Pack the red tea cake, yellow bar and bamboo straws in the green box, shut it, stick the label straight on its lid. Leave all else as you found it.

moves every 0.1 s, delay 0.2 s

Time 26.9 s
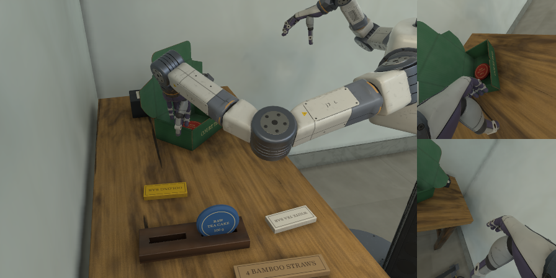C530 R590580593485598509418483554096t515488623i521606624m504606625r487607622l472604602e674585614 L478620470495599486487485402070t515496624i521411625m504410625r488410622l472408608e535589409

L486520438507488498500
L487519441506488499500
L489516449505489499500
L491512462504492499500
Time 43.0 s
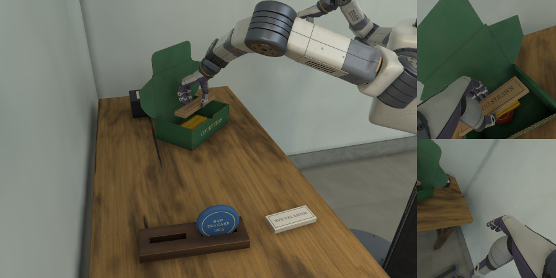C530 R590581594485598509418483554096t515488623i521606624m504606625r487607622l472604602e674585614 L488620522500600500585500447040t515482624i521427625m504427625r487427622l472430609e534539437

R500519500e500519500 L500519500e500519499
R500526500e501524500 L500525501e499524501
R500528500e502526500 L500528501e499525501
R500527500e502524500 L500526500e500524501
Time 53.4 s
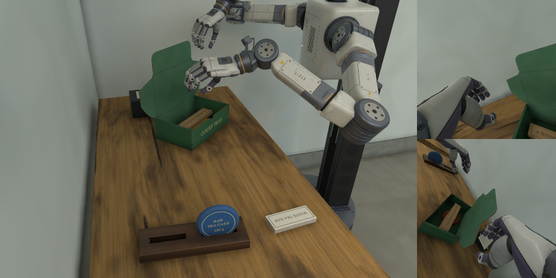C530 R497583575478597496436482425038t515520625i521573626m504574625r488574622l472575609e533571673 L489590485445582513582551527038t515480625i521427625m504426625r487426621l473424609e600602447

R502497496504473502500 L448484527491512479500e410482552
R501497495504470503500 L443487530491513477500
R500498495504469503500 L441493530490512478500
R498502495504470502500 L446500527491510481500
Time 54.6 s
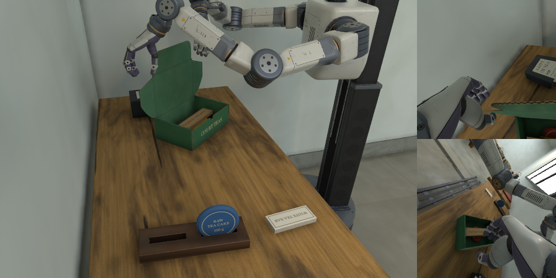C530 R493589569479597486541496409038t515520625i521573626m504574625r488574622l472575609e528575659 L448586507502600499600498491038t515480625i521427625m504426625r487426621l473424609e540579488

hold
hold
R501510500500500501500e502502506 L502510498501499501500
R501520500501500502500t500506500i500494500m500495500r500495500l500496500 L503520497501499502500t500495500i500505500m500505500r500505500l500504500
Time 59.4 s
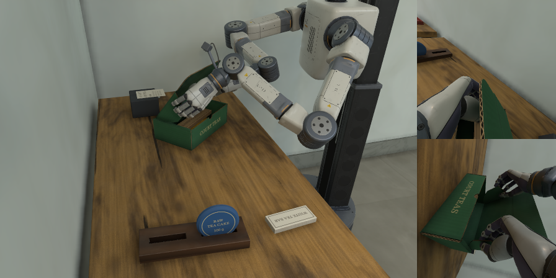C530 R504620543431547555433487427000t518541623i525552624m504556624r487558620l473558609e529583612 L474613498428558538539488591000t516458623i523447624m504443625r487439621l472440609e582619465

R502506501504498502500 L502504498501501504500t500501500i500499500m500499500r500499500l500499500
Lt500503500i501497500m500496500r500496500l500496500
Lt500503500i501496500m500495500
Lr500499500l500497500
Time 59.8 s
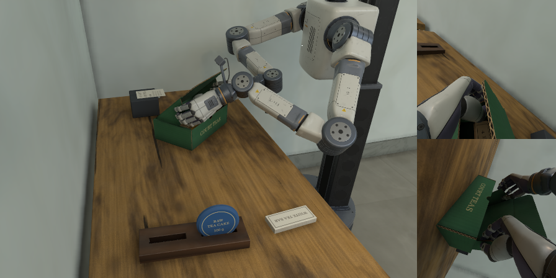C530 R506624543423533555439491421000t517542622i523553624m504556624r488558620l473558609e531588611 L476616497423546545546491588000t516459623i523446624m504443625r487439621l472440609e594622462

Lt500503500i500498500m500499500r500502500
Lt500504501i499497501r500502500
Lt500505501i498497501l501499500
Ri497481490r500499500 Li498497501m500499501
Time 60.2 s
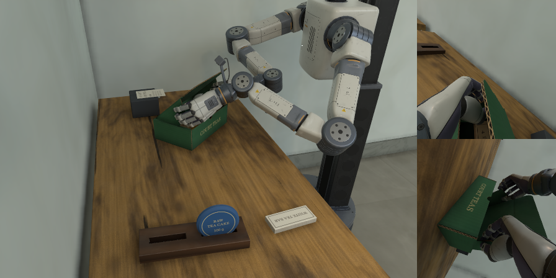C530 R506624543423533555439491421000t517542622i523553624m504556624r488558620l473558609e531588611 L476616497423546545546491588008t516463623i523442624m504439625r487437621l472436609e593622462

hold
hold
Ri500482491 Lt500501501
hold
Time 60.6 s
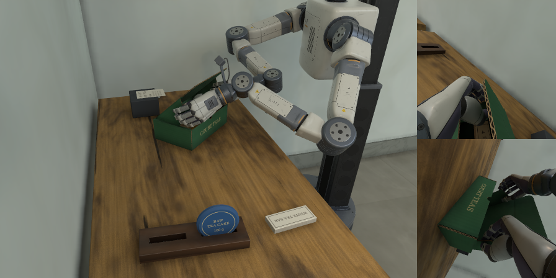C530 R506624543423533555439491421000t516542622i519553624m504556624r488558621l473558609e531588611 L476616497423546545546491588013t515467624i521439625m504438625r487438621l473436609e593622462

L507499495500501500500t500508500i500492500m500493500r500492500l500492500
L519496487499503499500e521483479
L527491475495508497500l500494500e531463463
Rm501494496l499499500 L526486465491515493500
L518482460487522490500
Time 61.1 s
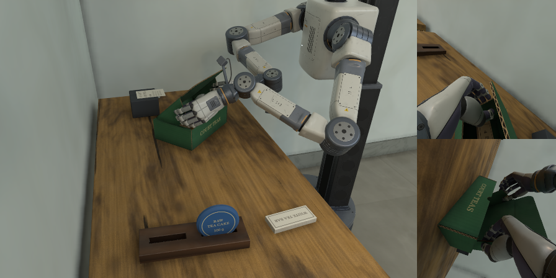C530 R506624543423533555439492421000t515542622i518553624m504556624r488558621l473558609e531588611 L479616495424546546547491588024t515473624i521433625m504433625r487432621l473430609e597620459

L509479461486525488500
L502473472485526488500
L496466489485526488500
L492462505484527488500
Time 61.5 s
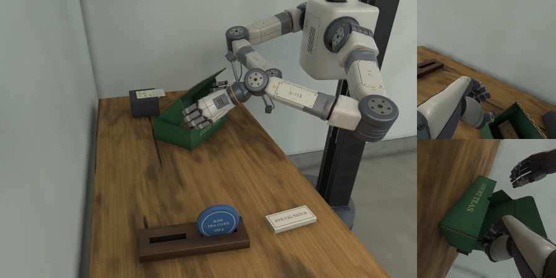C530 R506624543423533555439492421000t515542622i518553624m505556624r488558621l472558609e530588611 L487610481444562554568497574029t515475624i521431625m504431626r487430621l473428609e607594443

L490460515484528488500
Rt506528485m500494498l500498500 L490460519484528488500
L491461521484528488500
L493467525484527488500t500512500i500488500m500488500r500488500l500488500
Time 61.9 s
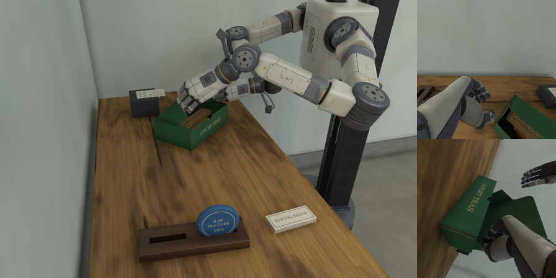C530 R506624543423533555439492421000t515542622i518553624m505556624r488558621l472558609e531588611 L486596480475580554589497546029t515475624i521431625m504431626r487430621l473428609e595588443

L496477530484527488500t500524500i500476500m500477500r500477500l500480499
L500489536484527488500t500533500i500467499m500467500r501473502l500474495
L503499541484527488500t500527499i500474499m500474500r501478500l500480494
L505505545484526488500m500484499
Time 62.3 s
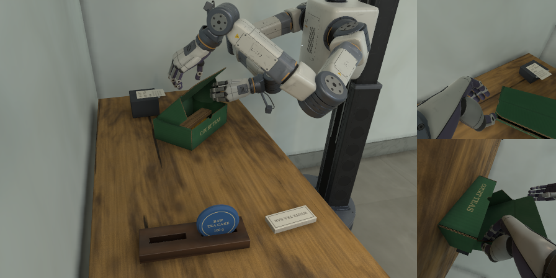C530 R506624543423533555439492421000t515542622i518553624m505556624r488558621l472557610e531588611 L484584489507592539599487512050t515485624i521420626m504420626r487419622l472417610e571583453

L506507547484526488500r500491499l500494497e467482528
Rt507528484r499500500l500498499 L506508548485526488500l500497498e470474527
L506508546485526488500e475467525
L511513541486524490500e481471520
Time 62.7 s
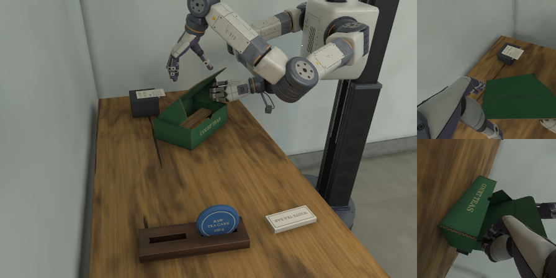C530 R506624543423533555439492421000t515542622i518553624m505556624r488558621l472557610e531588611 L487585505532594510593470480096t515511623i521395625m504394625r488397622l472397603e556577464

Ri501481490r500499500e500500500 L518520531488520492500e491480511
Rt504515494i501490496m500497499l500499500 L522527519492514494500e499493501
Rt499500500i499500500m500499500r501500500l499500500 L520530508496508496500e504504494
R506500496499500500500t499498500i497502500m500502500r500502500l499502500e503508498 L513524501499503498500
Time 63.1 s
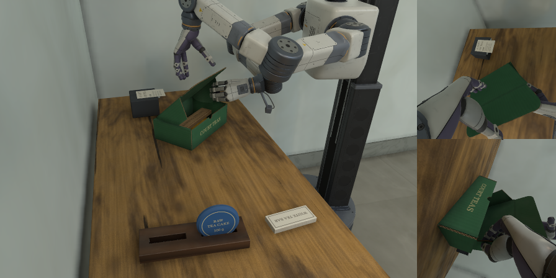C530 R506624543423533555439492421000t515542622i519554624m505556624r487558621l472557609e531588611 L492590520544587479577451460096t515512623i521396625m504393625r488393622l473398604e548566472

R518500489498499499500t500496500i499504500m500504500r500505500l499502500e508521494 L506513499
R531499481497497497500t501501500i500501500m500502500r500502500l500501500e515532489
R540498477496495496500t501499499i500502500m500502500r500502500l500503500e520538485
R536496486492492493500t500498500i500502500r500499500l500505500e519542501
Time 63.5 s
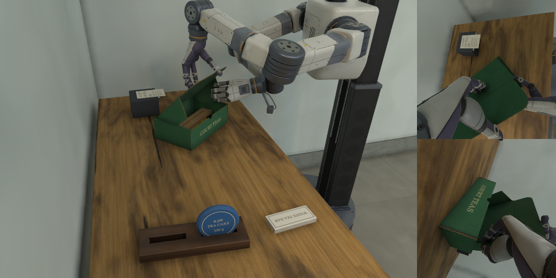C530 R509624541424534555440491421003t514538623i518556624m505558624r488560621l472559609e532592610 L498599522546585472572447456096t515512623i521396625m504393625r488393622l473398604e550567470

R521494504487488488500t500496501i501503501m500502501e512544532
R506492522483484483500t500495502i502503501r500500501l501502500e505538559
R499491530482482482500i502503501e500525571 Lm500502501
R498491531481481482500m499501500e500513576
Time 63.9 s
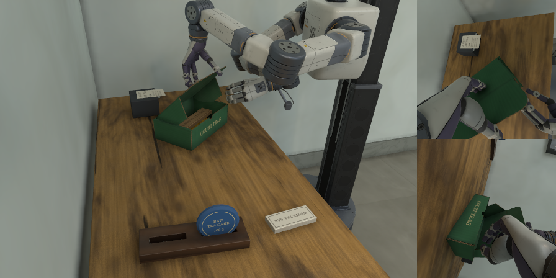C530 R522623536423547542447488416008t515536623i518558624m505560625r488561621l472564609e538608611 L498599521545585473573447456096t515512623i521396625m504392625r488393622l473398604e550567470

R498491530481481481500i501501500e503506579
R499492529481481481500t500499500e509501580
R498493529481482482500e514495579
R498494525483484484500e516491569 Lm500502500
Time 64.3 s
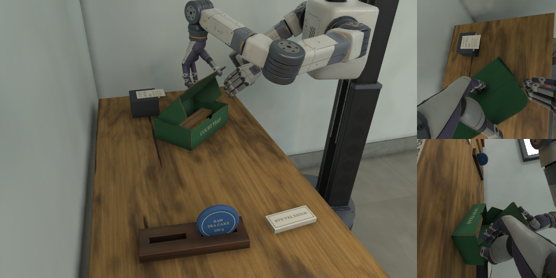C530 R522621546432573508466477409013t515533624i520561625m504561625r488562622l473564609e539615640 L498599522545585473573447456096t515512623i521396625m504393626r488393622l473398604e550568470

R498496520487487487500
R499497512491492491500
R499499505
R499500501499499499500
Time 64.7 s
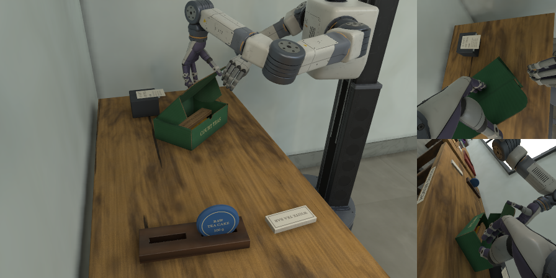C530 R522618555451584476480462410014t515532624i521561625m504561625r488562622l473564609e545612668 L498599522545585473573447456096t515512623i521396625m504393625r488393622l473398604e550568470

Lm500502500
R500501500
hold
hold
